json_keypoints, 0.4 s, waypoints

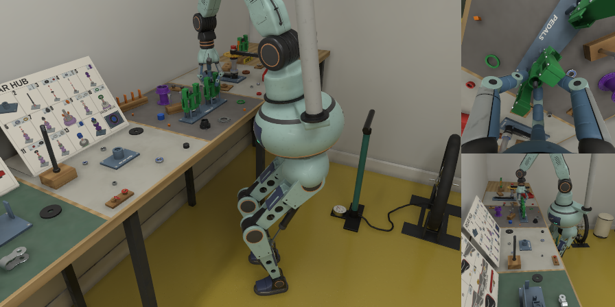R 218 -262 898, -3 4 -100, 88 -47 -4, 24, tips 0 -27 147, 16 10 145, -13 7 145. Base. Camera 205 1269 1428, -3 -86 -50, -100 6 -4
{"arm": {"points": [221.2, -267.2, 1017.6, 198.3, -252.0, 898.8, 237.2, -272.6, 896.8], "thumb": [0.0, -26.6, 147.0], "index": [15.9, 9.8, 145.1], "middle": [-12.7, 7.4, 144.9]}, "base": [0.0, 0.0, 0.000]}

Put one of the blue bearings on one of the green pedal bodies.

{"arm": {"points": [221.2, -267.2, 1017.7, 189.7, -247.5, 899.3, 245.7, -277.1, 896.4], "thumb": [0.0, -30.2, 146.1], "index": [25.6, 15.0, 146.2], "middle": [-25.1, 14.4, 145.9]}, "base": [0.1, 0.2, 0.000]}
